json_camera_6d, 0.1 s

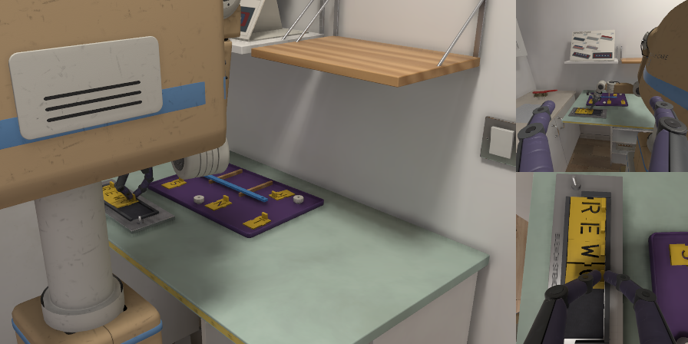R -309 53 1444, -25 73 64, 77 -25 59, 1, tips 0 -9 146, 0 9 146. L -618 -145 833, 67 -21 71, 75 23 -63, 126, tips 0 75 146, 0 -74 147. Base. Camera 614, -1 -93 -37
{"right": {"position": [-0.309, 0.053, 1.444], "rotation": [-0.592, -0.634, 0.498, 0.767, -0.254, 0.589], "gripper": 0.001, "thumb": [0.000, -0.009, 0.146], "index": [0.000, 0.009, 0.146]}, "left": {"position": [-0.618, -0.145, 0.833], "rotation": [0.028, -0.950, -0.310, 0.745, 0.227, -0.627], "gripper": 0.126, "thumb": [0.000, 0.075, 0.146], "index": [0.000, -0.074, 0.147]}, "base": [0.000, 0.000, 0.000]}

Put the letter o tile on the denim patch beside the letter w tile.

{"right": {"position": [-0.310, 0.052, 1.446], "rotation": [-0.592, -0.634, 0.498, 0.768, -0.255, 0.588], "gripper": 0.000, "thumb": [0.000, 0.000, 0.142], "index": [0.000, -0.004, 0.140]}, "left": {"position": [-0.618, -0.145, 0.833], "rotation": [0.029, -0.950, -0.310, 0.745, 0.227, -0.627], "gripper": 0.126, "thumb": [0.000, 0.075, 0.146], "index": [0.000, -0.074, 0.147]}, "base": [0.000, 0.000, 0.000]}
